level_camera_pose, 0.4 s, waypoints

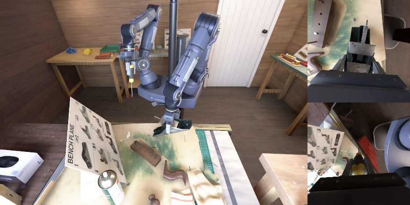R -153 353 788, -5 97 -25, 55 23 80, 32. L 63 570 548, -2 100 1, 35 0 94, 70. Base. Camera 670, -3 59 80, 100 5 0
R462588447495597475555523580032 L516642387498600501535500594070 B500500500

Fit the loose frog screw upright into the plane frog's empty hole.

R462588447495597475555523580000 L521648385473596510535500594060
